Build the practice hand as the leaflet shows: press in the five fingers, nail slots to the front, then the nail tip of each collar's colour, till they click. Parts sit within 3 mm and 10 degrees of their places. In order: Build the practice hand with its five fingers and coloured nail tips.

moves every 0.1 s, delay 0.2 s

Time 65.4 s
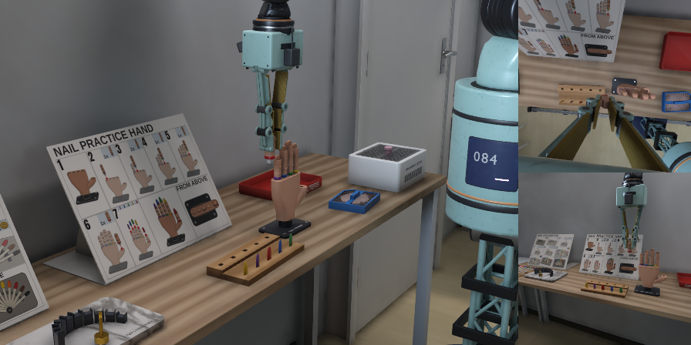C517 R507596645499600499556502583019e551404655

R515480528501464499500
R515486529501465499500
R516492529501465499500
R516497529502464499500
R516499529502464499500
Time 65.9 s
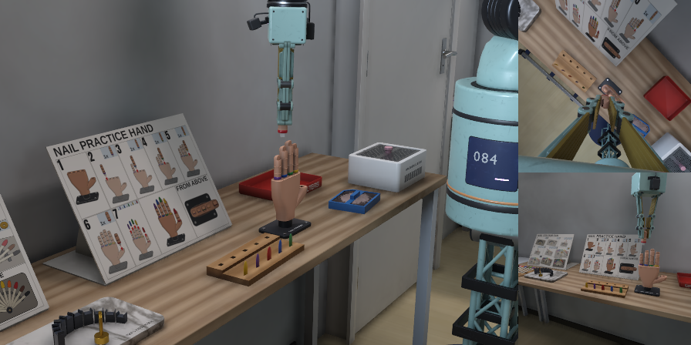C517 R515586659499600498492502600019e562394667

R516502528502465499500
R515505528501467500500
R513514525501471500500
R511524521501475500500
R507537513502483499500
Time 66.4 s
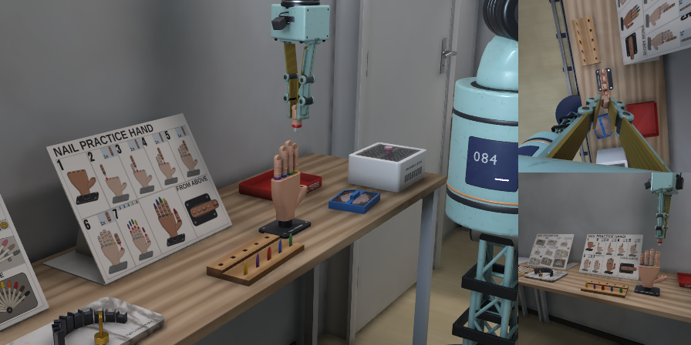C517 R524587674499600498433501574019e565391676

R504545507502491499500
R501547502501496500500
R501543501
R501534501
R500527500
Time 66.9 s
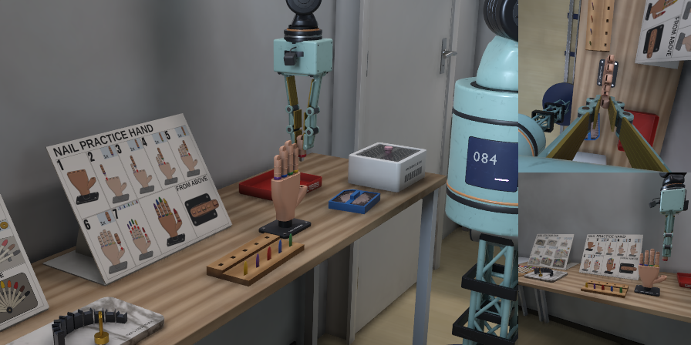C517 R526608679501600500418501557019e546405680

R500517500
R500510500
R501504500
hold
hold
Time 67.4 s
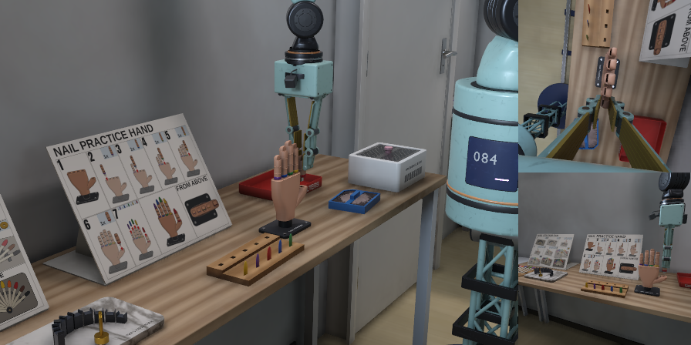C517 R526619680500600500418500557019e534417680

hold
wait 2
R500502500
R500504500
R500506500
R500505500
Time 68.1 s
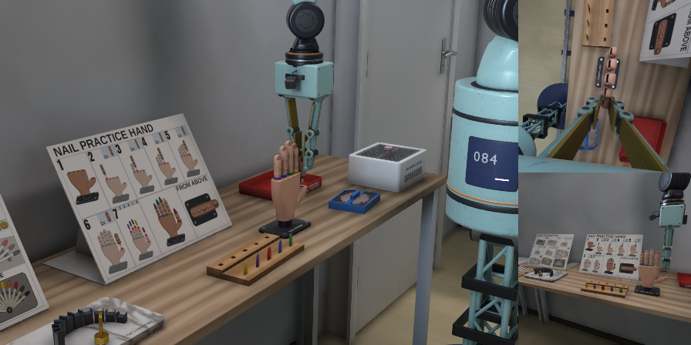C517 R526620680500600500418500557019e534417680

R500505500
R500505500
R500505500
R500505500
R500505500
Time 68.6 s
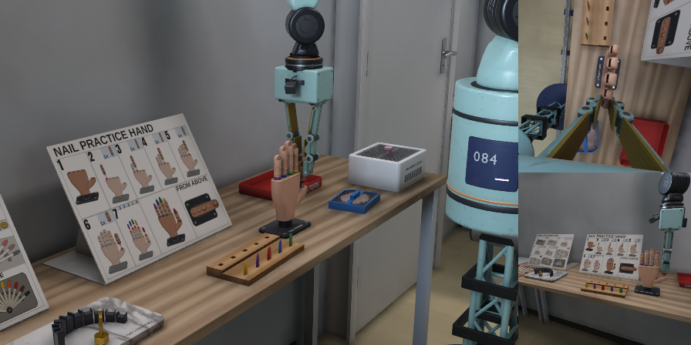C517 R526623680500600500418500557019e531420680

R500506500
R500505500
R500505500
R500506500
R500508500
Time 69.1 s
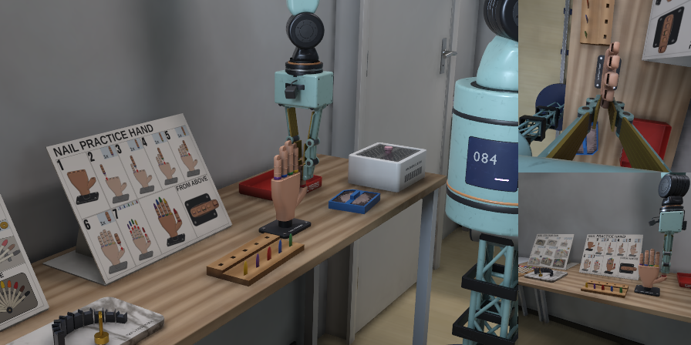C517 R527625680500600500418500557019e529423680

hold
hold
R500506500
R500504500
R500501500
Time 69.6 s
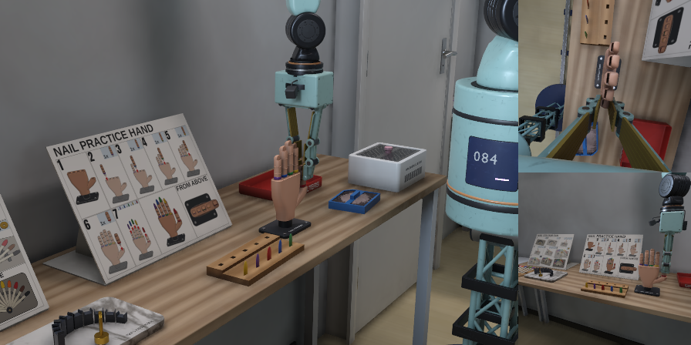C517 R527625680500600499418500557019e529423680

R500499500
R500498500
hold
hold
R500500500
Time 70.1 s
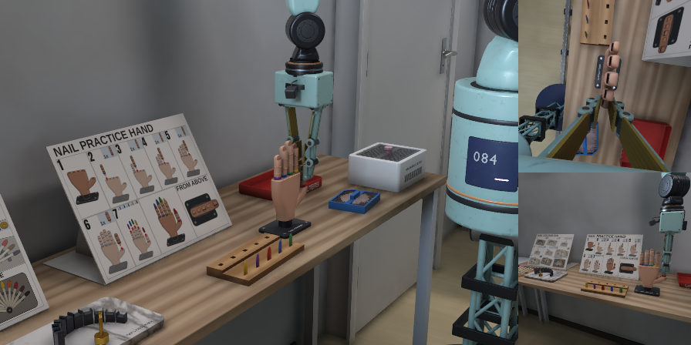C517 R527625680500600500418500557019e529423680

hold
R500500500500500500500
hold
R500500500501500500500
hold
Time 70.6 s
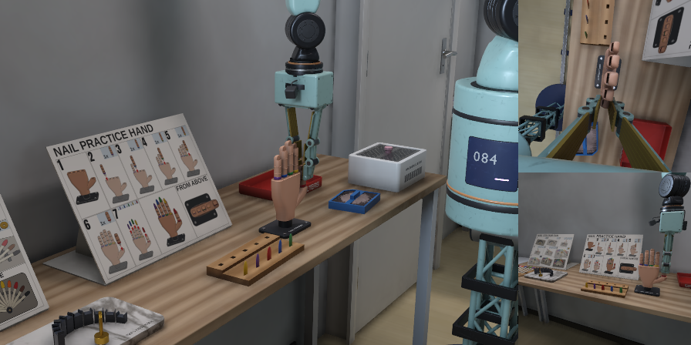C517 R527625680500600499418501557019e529423680

hold
hold
R500500500500500500519
hold
hold
